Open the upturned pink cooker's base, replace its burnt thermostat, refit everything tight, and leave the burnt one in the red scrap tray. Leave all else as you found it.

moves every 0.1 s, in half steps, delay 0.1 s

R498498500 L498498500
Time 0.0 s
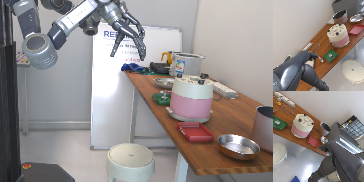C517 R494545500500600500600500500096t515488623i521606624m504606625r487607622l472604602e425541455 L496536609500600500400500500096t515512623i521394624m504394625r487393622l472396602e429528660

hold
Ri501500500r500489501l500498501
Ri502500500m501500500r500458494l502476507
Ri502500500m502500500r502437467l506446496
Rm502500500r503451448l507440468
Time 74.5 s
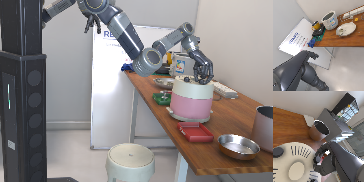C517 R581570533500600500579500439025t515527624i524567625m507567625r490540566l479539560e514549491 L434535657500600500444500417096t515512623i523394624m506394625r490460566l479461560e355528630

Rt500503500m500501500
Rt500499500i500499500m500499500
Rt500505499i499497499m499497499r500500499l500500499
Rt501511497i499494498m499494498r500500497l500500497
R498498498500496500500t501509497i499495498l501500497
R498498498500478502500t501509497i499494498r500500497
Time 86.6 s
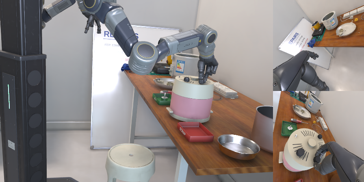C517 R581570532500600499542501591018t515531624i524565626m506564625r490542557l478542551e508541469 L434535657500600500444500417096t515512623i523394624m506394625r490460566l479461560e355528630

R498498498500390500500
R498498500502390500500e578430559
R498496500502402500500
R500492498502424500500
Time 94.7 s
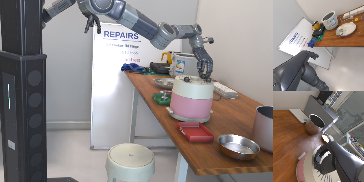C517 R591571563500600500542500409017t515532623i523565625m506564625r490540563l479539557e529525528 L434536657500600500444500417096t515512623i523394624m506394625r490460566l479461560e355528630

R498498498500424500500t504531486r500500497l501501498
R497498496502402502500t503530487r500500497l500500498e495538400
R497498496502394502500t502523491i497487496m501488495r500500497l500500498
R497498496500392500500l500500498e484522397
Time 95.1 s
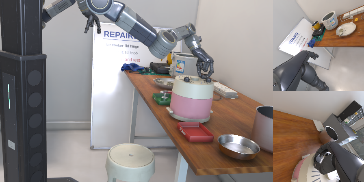C517 R591571563499600500586501450016t516532624i524564625m504564624r491540560l479539554e529532512 L434535657500600500444500417096t515512623i523394624m506394625r490460566l479461560e355528630

R498498498500390500500t501521492i498488496m501490496r500501498l500501498
R498498498502390500500t499517494i499490497m501492497l500501498e479508418
R498498498502396500500t499518494
R498498498502402500500t499516495i498491497m501492497r499501499l500501499
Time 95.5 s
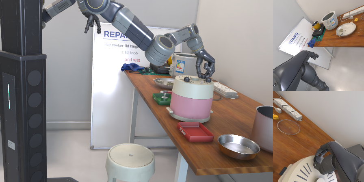C517 R590571563500600500596501529017t516532624i524564625m505564625r491541557l479540552e525536491 L434535656500600500444500417096t515512623i523394624m506394625r490460566l479461560e355528630

R500498498502408500500t499517494
R500498498500410500500t500519494i498490497r499501499l500501499e514470488
R500498498500412500500t500521493m500490496r500502499
R500498498500410500500t501522492i498489497
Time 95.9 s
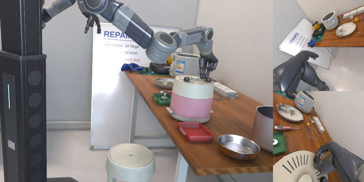C517 R591571562500600499556501583018t515531624i524564625m506564625r490542556l478541551e525533485 L434535656500600500444500417096t515512623i523394624m506394625r490460566l479461560e355528630

R500498500500410500500
R500498500502418500500t500521492
R498498500502432502500t499520493m500491497
R496498503500458500500t499519494i497490497m500492497
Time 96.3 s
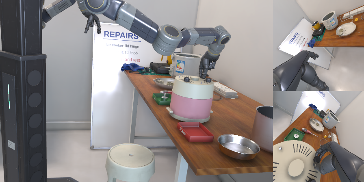C517 R591571562500600500497500600017t516532624i525564625m506564625r490543556l478542551e530526493 L434535656500600500444500417096t515512623i523394624m506394625r490460566l479461560e355528630

R496498503500482500500t499518494
Rt498518494i498491497m500493497
Rt498517494
Rt498514496i498493498m501495498
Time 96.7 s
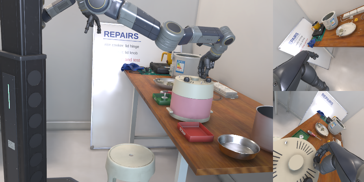C517 R591571562500600501484499599018t516531624i524564625m506563625r490543556l478542551e533523499 L434535656500600500444500417096t515512623i523394624m506394625r490460566l479461560e355528630

R498498500498504500500t499506498i499497499m500498499e501492496
R498498500498508500500t500499500i500501500m500501500e496498490
R496496501500522500500t500498500i500502500m500502500e493512479
R496496501500538500500t500498500i500503500m500503500
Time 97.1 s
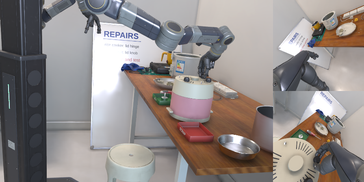C517 R591571563500600500488500599021t516529624i524565625m506564625r490543556l478542551e533522498 L434535657500600500444500417096t515512623i523394624m506394625r490460566l479461560e355528630

R496496499498560500500t500497500i500504500m500504500
R494494499498582500500t500495500i500504500m500504500r500499504l500499503
R492494501500592500500e461558474
R494496501500594500500t499498500r500498507l501498506e459574508
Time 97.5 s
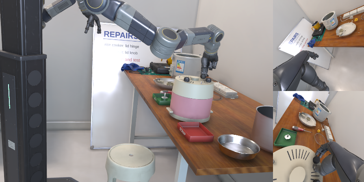C517 R591570562500600499538501593030t516524624i524570625m506569625r490542558l478541552e528528488 L434535656500600500444500417096t515512623i523394624m506394625r490460566l479461560e355528630

R496498501500596500500l500499503
R498498502500598500500r500501503l500500503
R498498502498600500500r500500502l500500502
R496500501498604500500r500500502
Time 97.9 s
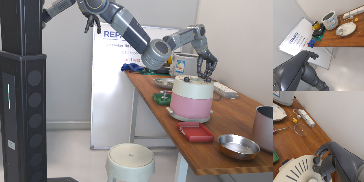C517 R591569563499600501590500544032t515523624i524570625m506570625r490541563l478540557e521540490 L434535657500600500444500417096t515512623i523394624m506394625r490460566l479461560e355528630

R496500501498608500500r500499502l501500501
R498500500498610500500l501500501
R500498500496612501500e526466599
R498500500496612501500l500499501
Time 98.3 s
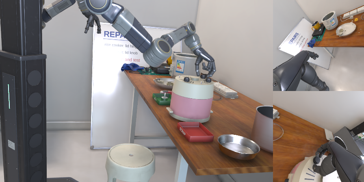C517 R591570563500600501594501466032t515523624i524570625m506570625r490540566l479540559e524540505 L434535657500600500444500417096t515512623i523394624m506394625r490460566l479461560e355528630

R498500500498606500500
R494504501498588500500
R494504499498566500500
R495502497498538502500
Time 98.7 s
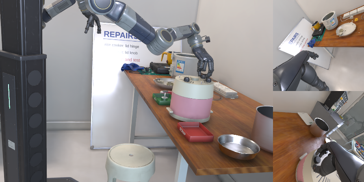C517 R591570564500600500548500412032t515523624i524570625m506570625r490540566l479539559e527531526 L434536657500600500444500417096t515512623i523394624m506394625r490460566l479461560e355528630

hold
hold
hold
Rt500506500i500495500m500496500
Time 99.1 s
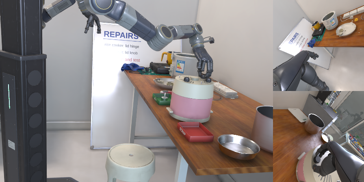C517 R591571563499600500538500408032t515523624i524570625m506570625r490540566l479539559e527527531 L434535656500600500444500417096t515512623i523394624m506394625r490460566l479461560e355528630

hold
Rt500505500i500495500m500496500
Rt500501500i499499500m501500500
Rt500506498i499497499m500497499r500500499l500501499
